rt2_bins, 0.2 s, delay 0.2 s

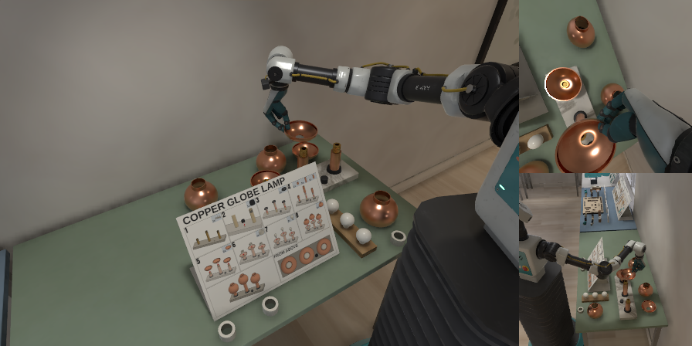R 322 -640 257, -47 31 -82, 69 -45 -57, 0, tips 15 39 124, 24 51 125, 6 51 125, -10 43 56, -22 42 51. Base. Camera 475 315 857, -4 -77 -64, -99 10 -5

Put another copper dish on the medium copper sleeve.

0 127 128 128 128 128 128 255 128 128 128 128 128 128 128 128 128 128 128 128 128 128 128 104 119 118
